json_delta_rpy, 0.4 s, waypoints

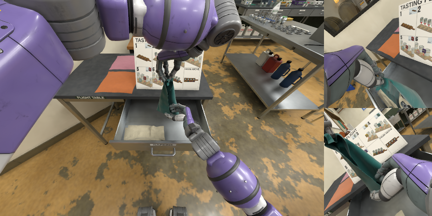R 479 -36 925, 49 81 -31, 86 -52 0, 34, tips 15 22 125, 21 71 125, 4 71 125, -13 72 121. L 524 -20 1088, 6 12 -99, -42 -90 -14, 0, tips 15 -36 125, 22 -49 125, 3 -47 126, -12 -47 122. Base. Head 0 50. Camera 155 0 1330, 64 0 -77, 0 -100 0

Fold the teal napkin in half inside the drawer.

{"right": {"position": {"x": 7.3, "y": 12.0, "z": -4.8}, "grip": 0.35, "thumb": {"thumb_x": 0.1, "thumb_y": -0.2, "thumb_z": 0.0}, "index": {"index_x": 0.5, "index_y": -0.2, "index_z": 0.5}, "middle": {"middle_x": 0.0, "middle_y": -0.5, "middle_z": 0.0}}, "left": {"position": {"x": 0.0, "y": -0.1, "z": 0.1}, "thumb": {"thumb_x": 0.9, "thumb_y": -14.0, "thumb_z": -4.5}, "index": {"index_x": -1.4, "index_y": 7.7, "index_z": -2.9}, "middle": {"middle_x": 0.7, "middle_y": 4.4, "middle_z": -2.2}, "ring": {"ring_x": 0.0, "ring_y": -0.7, "ring_z": 0.0}}}
